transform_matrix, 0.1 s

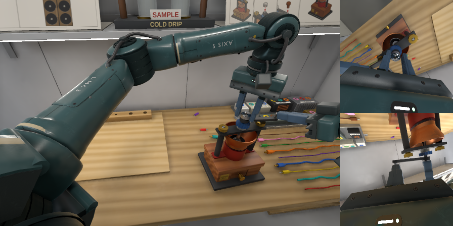R 587 -4 985, 36 86 -37, -92 39 1, 0. L 518 84 995, 0 2 -100, 5 100 2, 29. Base. Head 35 35. Camera 101 50 1256, 67 46 -58, 57 -82 0
right matrix: -0.152 -0.922 0.356 0.587 -0.342 0.387 0.857 -0.004 -0.927 0.008 -0.374 0.985; gripper: 0.000
left matrix: -0.999 0.046 -0.003 0.518 0.046 0.999 0.019 0.084 0.004 0.018 -1.000 0.995; gripper: 0.029
base: 0.000 0.000 0.000
head: 0.604 0.618

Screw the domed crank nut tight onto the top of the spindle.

right matrix: -0.152 -0.922 0.356 0.587 -0.342 0.387 0.856 -0.004 -0.927 0.009 -0.374 0.984
left matrix: -0.888 -0.460 -0.015 0.519 -0.460 0.888 0.016 0.084 0.006 0.021 -1.000 0.995; gripper: 0.039
head: 0.603 0.618
